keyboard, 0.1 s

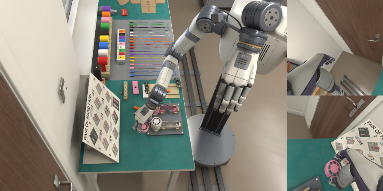R 30 1234 713, 0 100 0, -76 0 -65, 49, tips 15 16 124, 25 80 125, 5 80 125, -10 42 56, -22 41 51. L 242 584 453, 0 100 0, 41 0 91, 96, tips 15 12 123, 21 -106 124, 4 -106 125, -13 -107 122, -28 -104 102. Base. Camera 1342, 2 80 60, 100 -2 0

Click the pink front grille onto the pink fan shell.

R> d8 r1 w20 q2 x15
